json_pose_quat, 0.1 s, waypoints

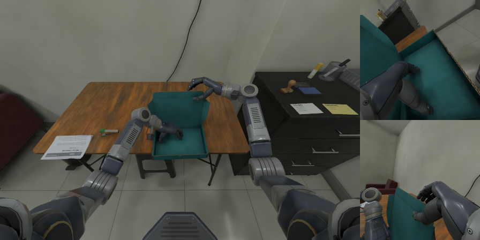R 619 -59 262, 3 80 -59, 62 45 64, 36, tips 15 21 124, 21 72 126, 4 73 125, -12 73 121, -27 75 109. L 520 51 15, -3 -5 -100, -22 98 -4, 96, tips 16 13 122, 21 -104 125, 4 -107 125, -13 -106 122, -28 -102 103. Base. Head 0 48. Camera 110 -1 639, 67 0 -74, 0 -100 0
{"right": {"position": [0.619, -0.059, 0.262], "rotation": [0.136, -0.297, -0.842, -0.430], "gripper": 0.036, "thumb": [0.015, 0.021, 0.124], "index": [0.021, 0.072, 0.126], "middle": [0.004, 0.073, 0.125], "ring": [-0.012, 0.073, 0.121], "little": [-0.027, 0.075, 0.109]}, "left": {"position": [0.520, 0.051, 0.015], "rotation": [0.019, 0.109, -0.994, 0.022], "gripper": 0.096, "thumb": [0.016, 0.013, 0.122], "index": [0.021, -0.104, 0.125], "middle": [0.004, -0.107, 0.125], "ring": [-0.013, -0.106, 0.122], "little": [-0.028, -0.102, 0.103]}, "base": [0.000, 0.000, 0.000], "head": [0.001, 0.838]}

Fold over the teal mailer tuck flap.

{"right": {"position": [0.619, -0.059, 0.252], "rotation": [0.105, -0.283, -0.845, -0.441], "little": [-0.027, 0.076, 0.109]}, "left": {"position": [0.518, 0.051, 0.006], "rotation": [0.022, 0.108, -0.993, 0.034], "gripper": 0.089, "thumb": [0.015, 0.008, 0.123], "index": [0.021, -0.106, 0.125], "middle": [0.004, -0.106, 0.126], "ring": [-0.013, -0.107, 0.122], "little": [-0.028, -0.105, 0.102]}, "head": [-0.002, 0.839]}
